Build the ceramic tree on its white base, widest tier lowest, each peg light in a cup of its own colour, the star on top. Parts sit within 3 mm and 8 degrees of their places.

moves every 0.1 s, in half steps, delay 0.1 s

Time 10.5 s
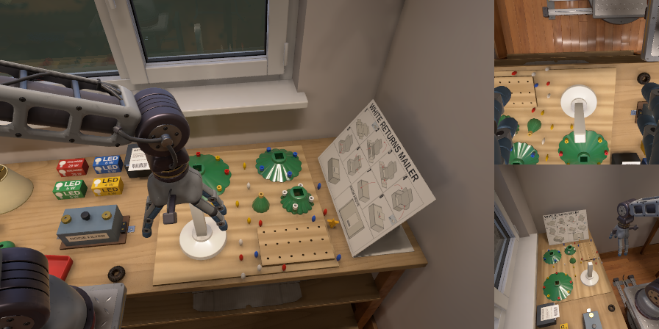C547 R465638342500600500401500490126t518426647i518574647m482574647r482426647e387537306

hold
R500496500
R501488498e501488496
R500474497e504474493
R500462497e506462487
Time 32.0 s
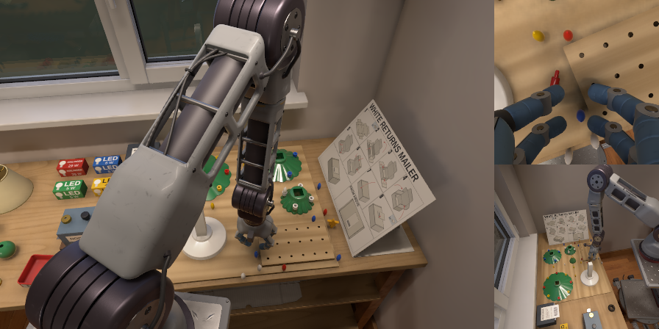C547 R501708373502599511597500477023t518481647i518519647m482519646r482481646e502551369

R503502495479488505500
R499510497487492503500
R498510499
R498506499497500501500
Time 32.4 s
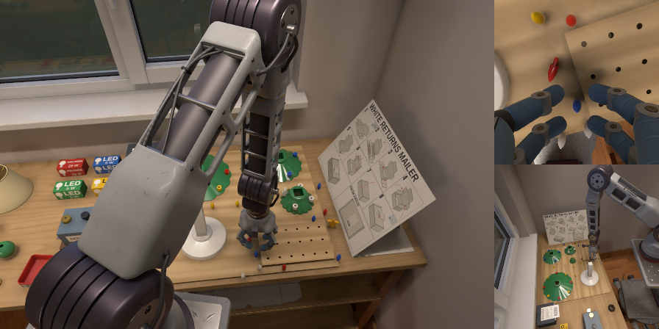C547 R501709372499600500599501484023t518481647i518519647m482519646r482481646e501552370

hold
hold
R503520499
R503538499t500502500i500498500m500499500r500501500
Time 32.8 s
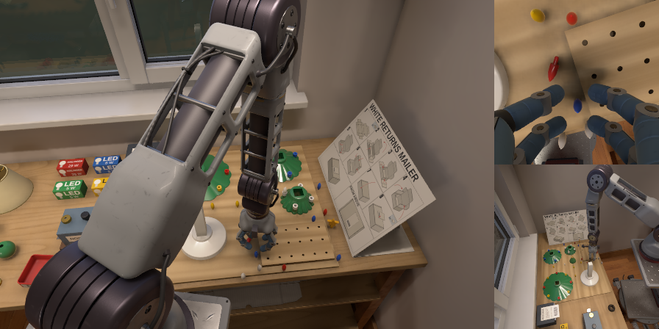C547 R501711372499600500599501483023t518481647i518519647m482519646r482481646e502553370

R500548500t500505500i500495500m500495500r500504500
R498542499
R500528500t500505500i500495500m500495500r500504500
Rt500505500i500495500m500495500r500504500
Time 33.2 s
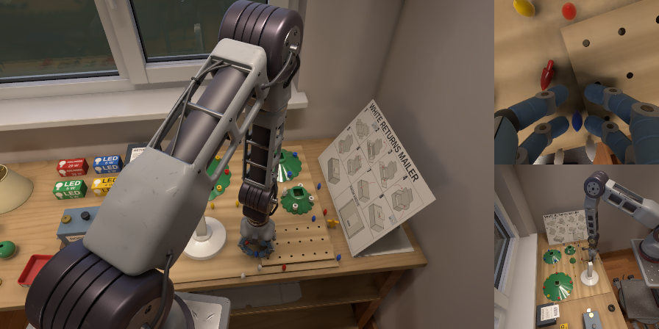C547 R502719372499600500599501483013t518486647i518515646m482514646r482485646e504561373

Rt500505500i500496500m500496500r500504500
R500498500t500505500i500495500m500495500r500504500
R500488500500496500500t500505500i500495500m500501500r500499500
R500474504500492500500t500505500i500495500m500501500r500499500
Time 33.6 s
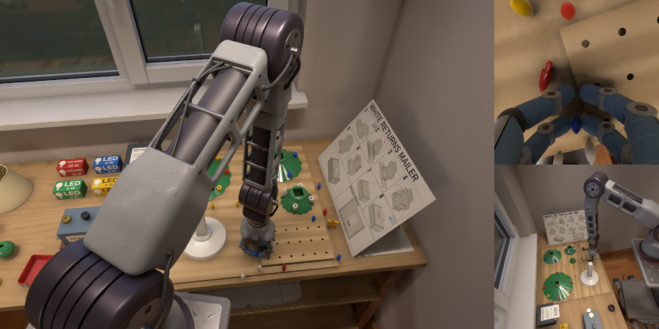C547 R502718372499600500599501484001t518492647i518510647m482512647r482486647e504561373

R499464520500482500500i500495500
R499460538500470500500t500501499i500498499m500496499r500504499
R500460552498462499500t500507496i500490495m500487495r500512495
R502462562498460499500t500504498i500495497m500492498r500508498
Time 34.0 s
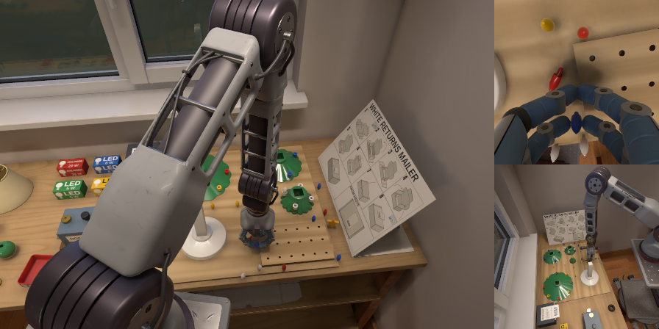C547 R502710378500600500600500503000t518495646i518507646m482511647r482487646e499553372

R502466571500460500500r500506498
R500468574502460501500
R498470573499460502500
R500474574500460500500
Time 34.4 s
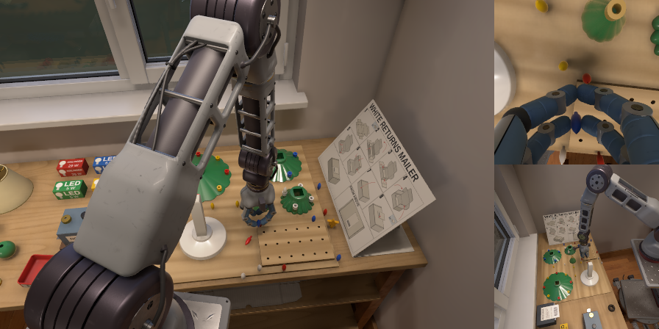C547 R502703393500600499595501532000t518495646i518507646m482511647r482487647e493549372

R502478575500460500500
R502480575500460500500
R499484576500460500500t500503499
R500488574500460500500
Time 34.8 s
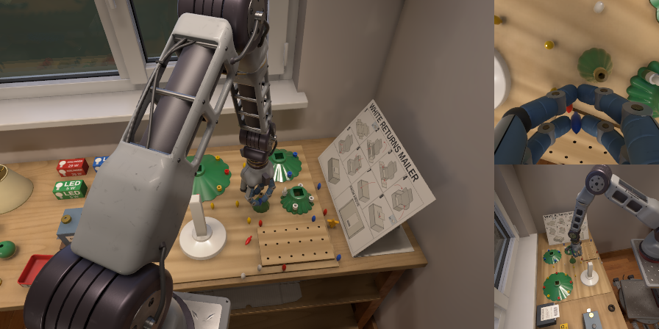C547 R502699409500600499581501558000t518495646i518507646m482511647r482487647e489550375

R500492574502460501500
R500496574502460501500
R500500574500460500500t500502498i500496498
R501504572500460500500
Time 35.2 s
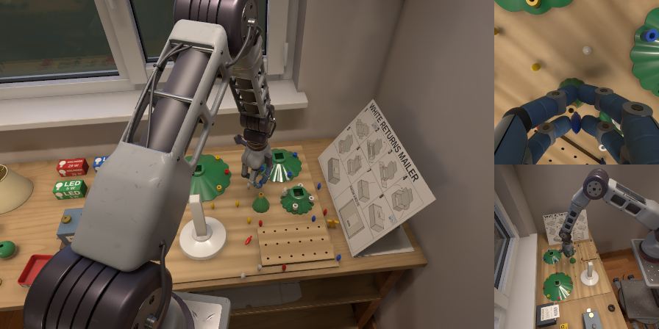C547 R502698425500600499561501579000t518495646i518507646m482511647r482487647e486555378

R501510572500460500500
R501516572502462501500
R501522572502460501500
R500528570502460501500
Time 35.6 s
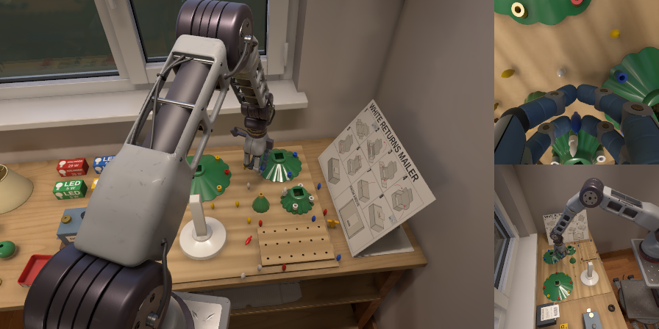C547 R502701440500600499536501593000t518494646i518507646m482511647r482487647e485565383

R499534567501462498500
R501536559501464498500
R502536544502472501500
R502530526502484501500
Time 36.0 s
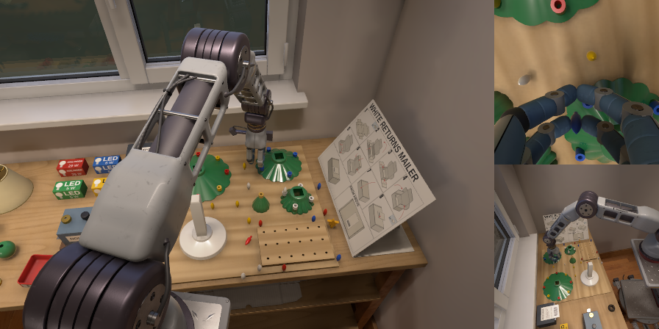C547 R502709452500600499511501599000t518494646i518507646m482511647r482487647e484579388

R501518512
R500506504501498498500
Ri500497499
hold
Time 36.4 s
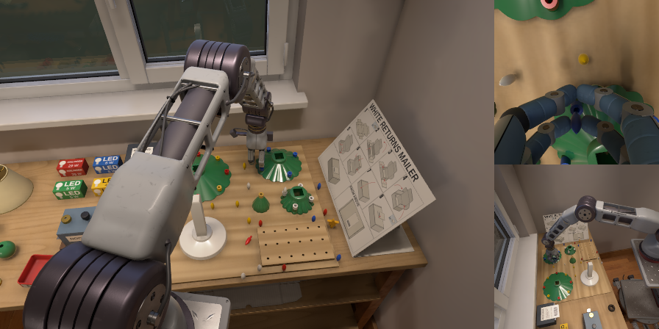C547 R502711454500600500508500600000t518494646i518507646m482511647r482487647e484582389

hold
R502502501
R502506501
R502514501t500502499
R500518500
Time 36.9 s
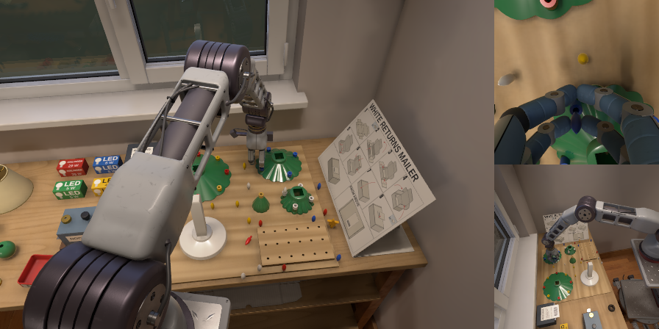C547 R503712454500600500508500600000t518494646i518507646m482511647r482487647e484584389

R500518500t500499500i500500499m500496498r500504499
R500514500t500493500i500505500m500501499r500501499
Rt500490501i500509501m500504500r500498500
R500504500m500504500
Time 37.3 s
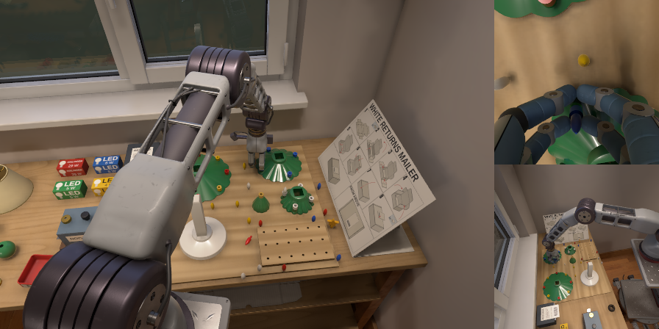C547 R503715454500600500508500600003t518490646i518509646m482513647r482486647e484586389

Rm500503500r500498500
hold
hold
Rt500501500i500499500
R500498500t500499500i500501500m500501500r500498500
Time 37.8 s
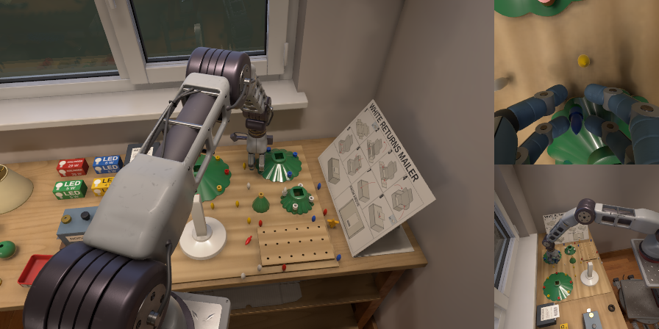C547 R503716454501600500508500600016t518484647i518516647m482516647r482484647e484586389

R500486500502502501500t500497500i500503500m500503500r500497500
R501472498502508501500r500497500
R499468497505518498500
R496474494508526497500
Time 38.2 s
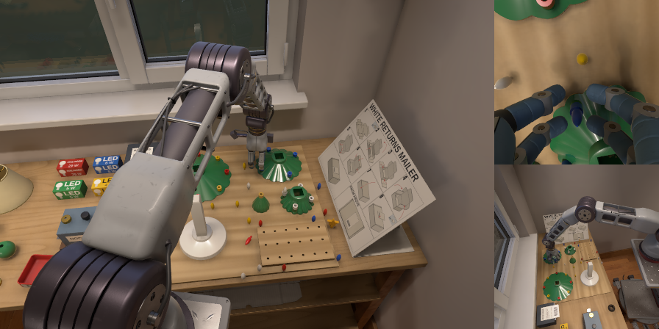C547 R503711454501600502515498599021t518481647i518518647m482519647r482481647e484581388

R494478490512532499500
R491478486512536499500
R489480483513538500500
R487484478513538502500
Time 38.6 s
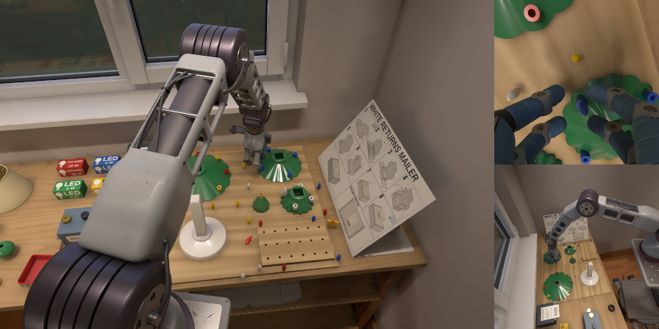C547 R501707451503599510539490592022t518481647i518519647m482519647r482481647e483572386

R485488472514538503500
R482490469514536503500
R482490466514536503500
R481494463513538505500
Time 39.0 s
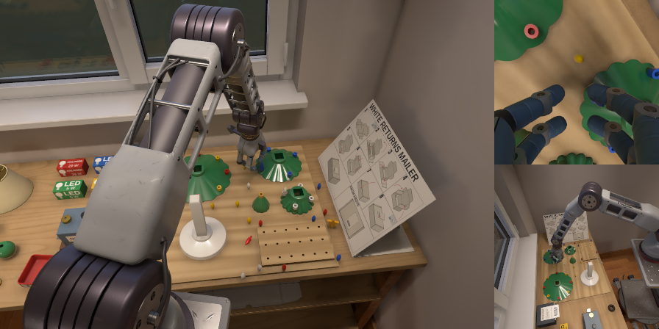C547 R498704445505598519562482577022t518481647i518519647m482519647r482481647e482563384

R480496460515538506500
R482498461515536506500
R486498470511526505500
R491500482507516504500
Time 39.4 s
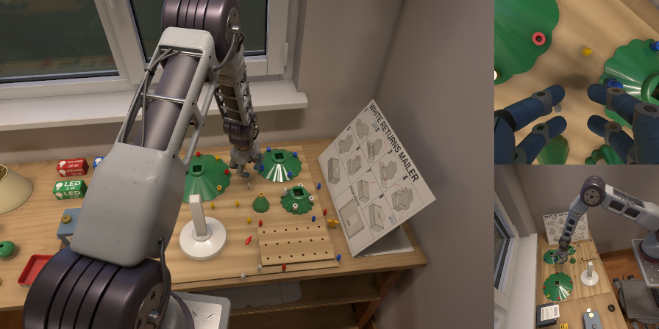C547 R494703438507596527579478557022t518481647i518519647m482519647r482481647e480557382

R497502485504510500500
R499502484504510500500
R496500487505510503500
R493500487504510505500
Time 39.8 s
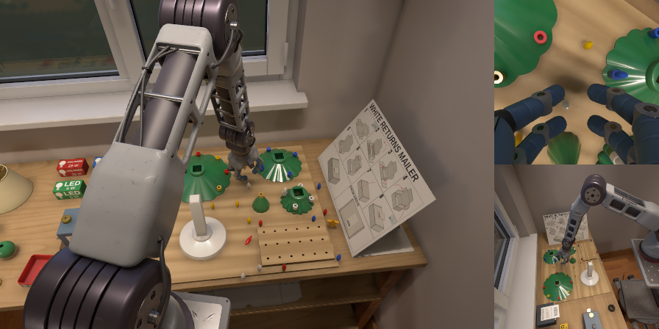C547 R493703435509595530584477550022t518481647i518519647m482519647r482481647e479556381

R492500485504510505500
R492500471510518507500
R486502457516528508500
R484504447518534509500
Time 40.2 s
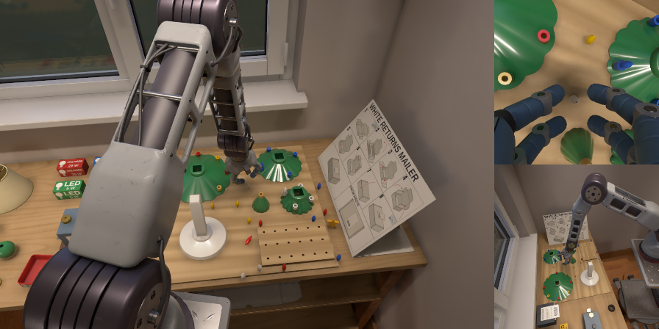C547 R491703429509593536590478536022t518481647i518519647m482519647r482481647e479554380

R485504445518534509500
R487504442520534510500
R489506438521534511500
R492506437521534511500
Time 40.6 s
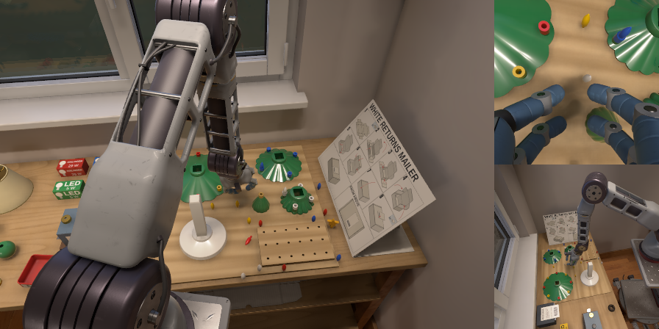C547 R488704418512588546598481510022t518481647i518519647m482519647r482481647e479554380

R494504436522532509500
R498504434523532507500
R503506432526530507500
R506506431527530505500
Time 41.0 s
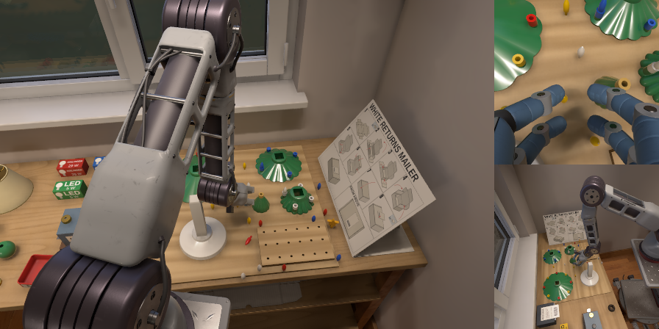C547 R488704404519580557598488484022t518481647i518519647m482519647r482481647e481561383

R510506433528530503500
R513506435529530501500
R519508436530528499500
R523510442530526498500
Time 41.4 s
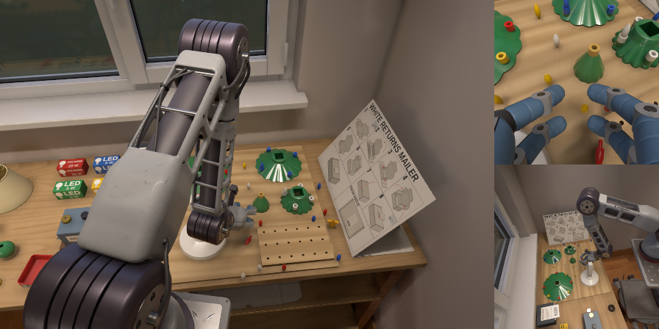C547 R491705390530568567593496462022t518481647i518519647m482519647r482481647e485577387

R525516447530524495500
R519522463523518494500
R513524480516512495500
R506516492
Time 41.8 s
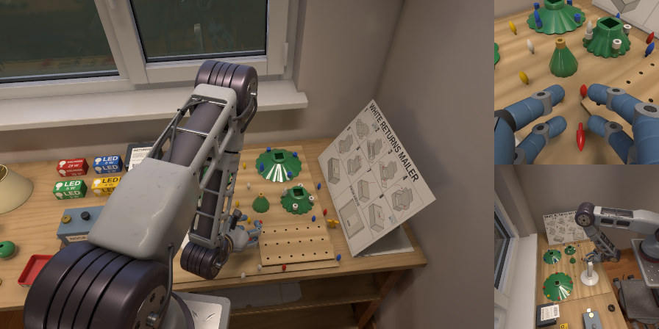C547 R496709382542556572587500450022t518481647i518519647m482519647r482481647e487596389

hold
hold
hold
R499514502
R499526502498502499500
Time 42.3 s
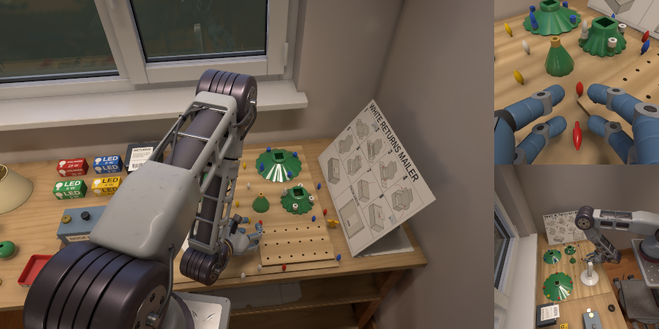C547 R496709382542555572586500449022t518481647i518519647m482519647r482481647e487599389

R500534500
R500532500
R500532500
R498528499
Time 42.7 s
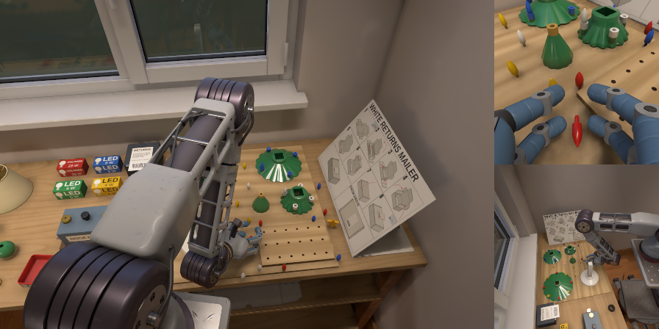C547 R496716382543555572586500449022t518481647i518519647m482519647r482481647e485605390

R500516500
hold
hold
R500504500
R500502500t500502500i500498500m500498500r500501500
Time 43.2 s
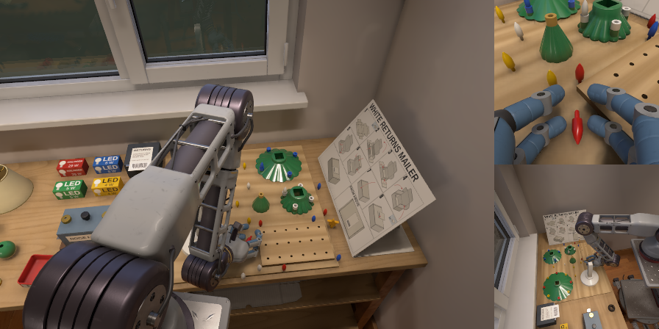C547 R496718382543555572586500449020t518482647i518518647m482519647r482481646e485607390

Rt500505500i500494500m500495500r500504500
Rt500505500
Rt500505500i500494500m500494500r500505500
Rt500505500i500494500m500494500r500505500
Rt500505500i500494500m500494500r500505500
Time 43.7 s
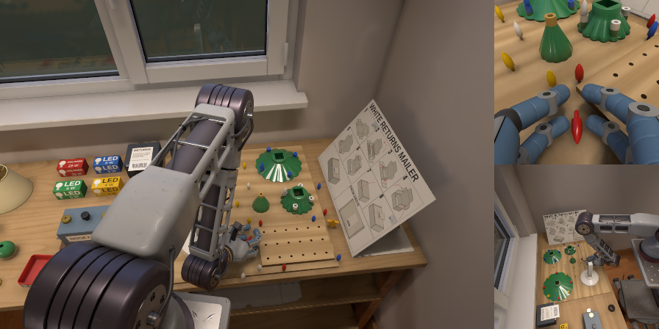C547 R496718382543555571586499448008t518488647i518512647m482517647r482486647e485607390

Rt500505500i500494500m500493499r500505500
Rt500505500i500494500m500492499r500505500
Rt500505500m500492499r500505500
Rt500502499i500496498m500494498r500503499
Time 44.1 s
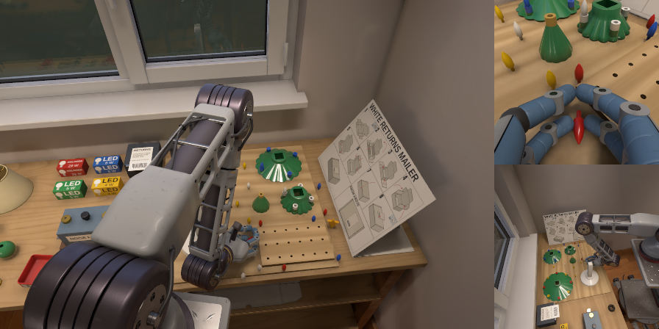C547 R496718382544555571586499448000t518493647i518507648m482515648r482489647e485607390

R499500502t500503498i500494497m500492497r500505498
R499488502m500492496r500505497
R500474500
R500478500
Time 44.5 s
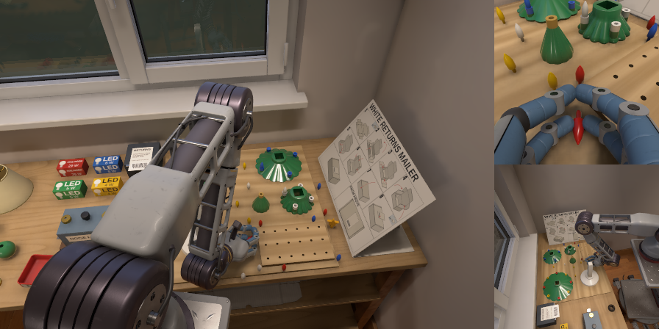C547 R496715382543555571586500449000t518493647i518506647m482513647r482489647e485604390

hold
hold
hold
R502486505495500506500
R505472512486498513500
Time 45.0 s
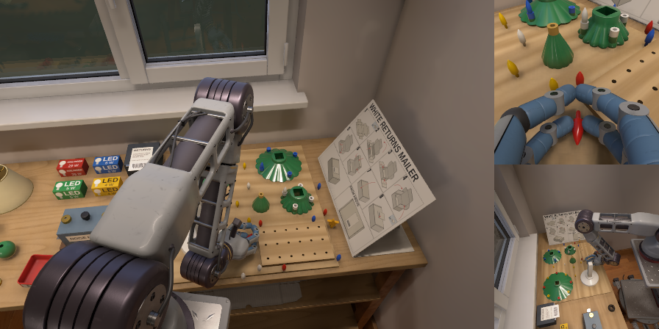C547 R496715382543555571586500449000t518493647i518506647m482513647r482489647e486601390

R505462525480498521500
R504462540475500527500
R504464554471502530500t500502498i500496497
R504468563471502530500
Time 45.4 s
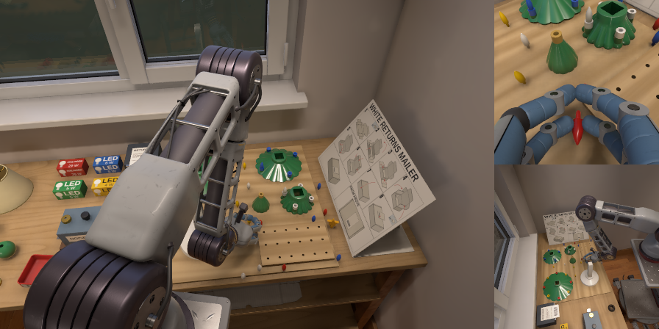C547 R496708388533571562585506448000t518493647i518506647m482513647r482489647e490572384

R501474568471504530500i500496498
R500480570471508530500
R498484571470510527500
R493486571471514526500
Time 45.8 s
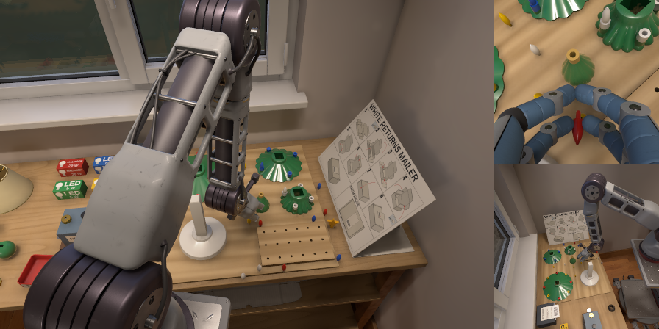C547 R496704402518587545581512443000t518493646i518506646m482513647r482489647e486553377

R488488572469516525500
R486492571468518522500
R485496573469520518500
R481500571469522516500
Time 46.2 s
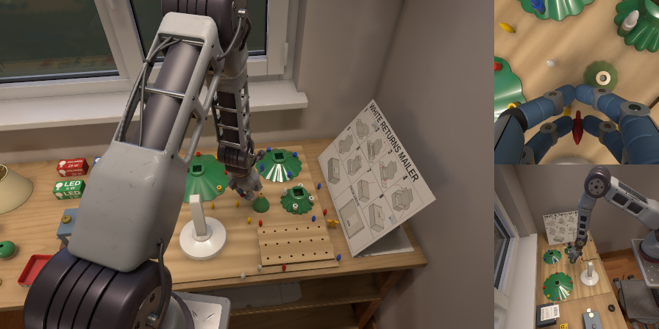C547 R493702419506598521570511429000t518493646i518506646m482513647r482489647e482550378

R479504572469522516500
R477506571469522516500
R478510565474520520500
R482512558477520527500
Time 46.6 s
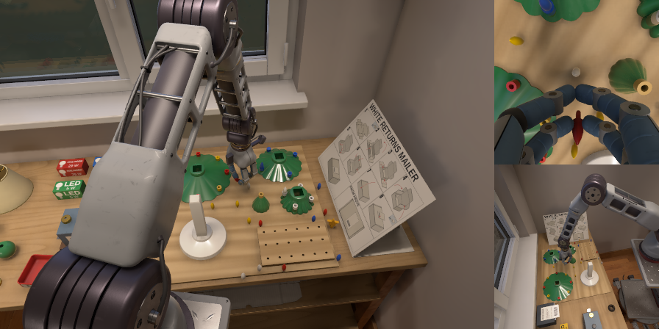C547 R489703432498600501559502419000t518493646i518506646m482513647r482489647e479561383

R484516553482518531500
R484518548484516535500
R484520544486516536500
R486524545484516535500
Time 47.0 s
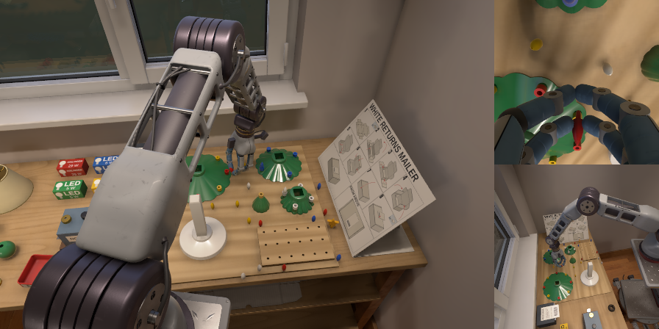C547 R485706442476596490547503412000t518493646i518506646m482513647r482489647e484578388

R486530545484516532500
R487534543484514530500
R488532532488510523500
R491528522492506516500
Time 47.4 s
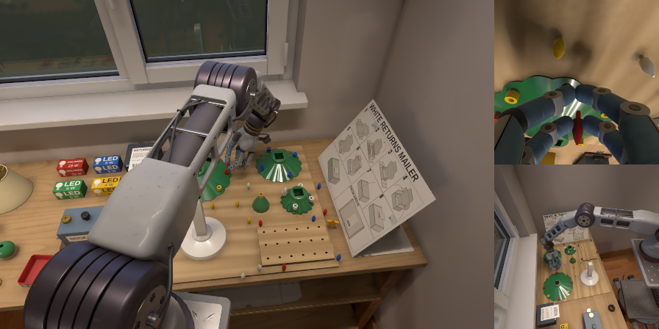C547 R481712451454587482537501407000t518493646i518506646m482513647r482489647e488604389

R496516512
R500508504498502504500
hold
hold
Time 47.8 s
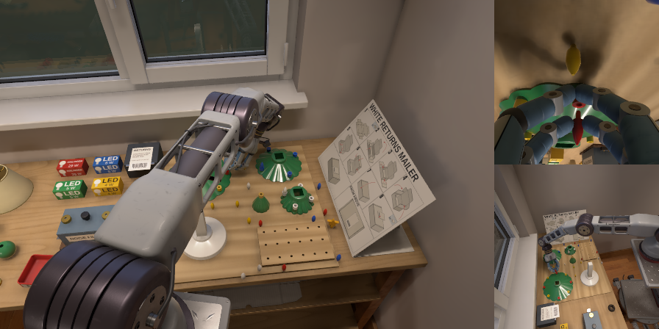C547 R480715453449584481535500406000t518493646i518506646m482513647r482489647e488612388

Rt500502499
R500500500
R500500500503500499500
R501504498506500501500i500497498
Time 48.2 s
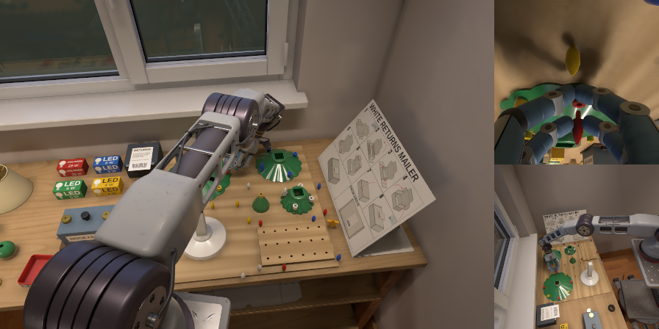C547 R480715453449584481535501406000t518492646i518505646m482513647r482489647e488611389

R500508496510500503500
R500512496510500503500
R499512497
R500512500502500501500
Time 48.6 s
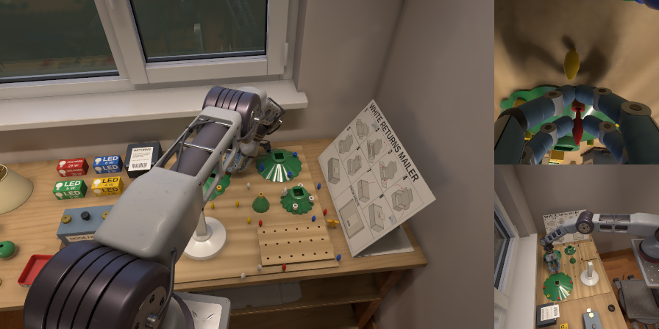C547 R480717452448584486535506406000t518493646i518506646m482513647r482489647e489608388

R499512502
R500512500
R500510500m500494498
R500508500
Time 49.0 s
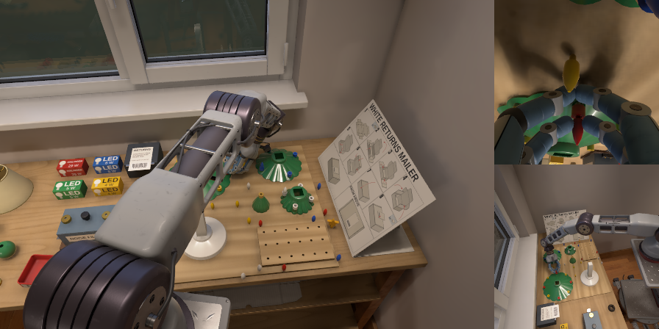C547 R480719452447584486535506407000t518493646i518506646m482513647r482489647e489611388

hold
hold
Ri500496499
hold
Rt500501499i500498499m500495498r500504498
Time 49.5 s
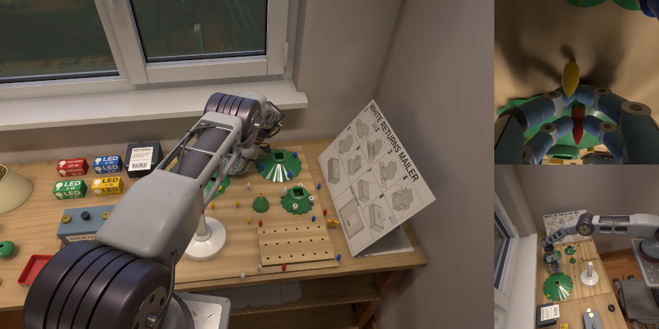C547 R480720452447584486535506406000t518493646i518506646m482513647r482489647e489612388

Rt500497500i500503500m500498499r500501499
Rt500492501i500509501m500502500r500497500
Rt500492501i500511501m500503500r500496500
Rm500503500r500496500
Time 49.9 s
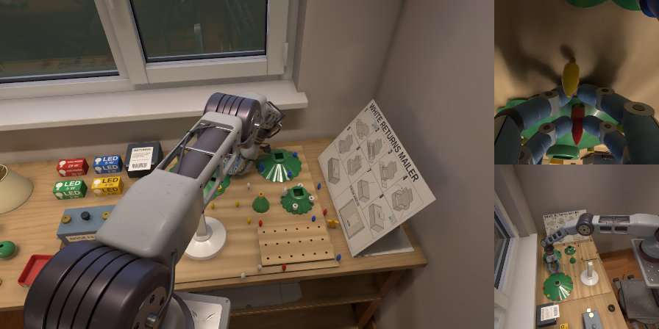C547 R480720452447584486535506406010t518486646i518512646m482514647r482486646e489612388

Ri500505500
R500490500t500498500i500505500m500503500r500497500
R500470500501498498500t500497500i500506500m500503500r500497500
R502454496502492492500i500504500
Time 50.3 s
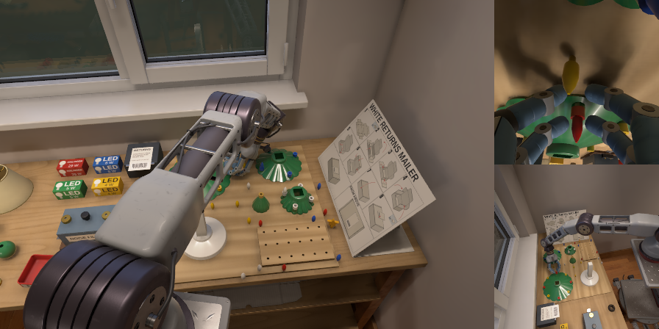C547 R480717452448584486535507407020t518482647i518518646m482517647r482483646e489608388

R504450488505486487500i500501500
R504454475506480483500r500499500
R501458458506476479500
R494470445508474475500
